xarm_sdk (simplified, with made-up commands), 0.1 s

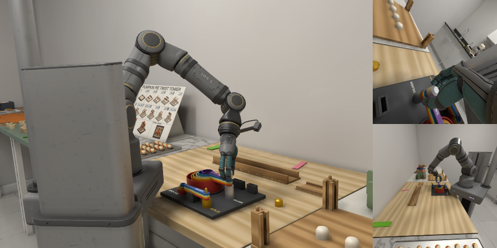R 124 -307 87, -3 0 -100, -97 22 3, 34, tips 13 16 105, 18 63 105, 3 62 105. Base. Camera -932 -373 444, 97 17 -19, 16 -99 -6
arm.set_servo_cartesian([124.1, -307.2, 87.1, 178.0, -0.2, -102.9])
arm.set_gripper_position(358)
arm.move_thumb(13.0, 16.2, 104.6)
arm.move_index(17.8, 62.9, 105.4)
arm.move_middle(3.1, 62.4, 105.1)
base.move(0.0, 0.0, 0.0)

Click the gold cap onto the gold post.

arm.set_servo_cartesian([124.2, -306.8, 96.4, 178.1, -0.3, -102.9])
arm.set_gripper_position(356)
arm.move_thumb(13.3, 15.9, 104.5)
arm.move_index(17.8, 62.7, 105.4)
arm.move_middle(3.2, 62.2, 105.0)
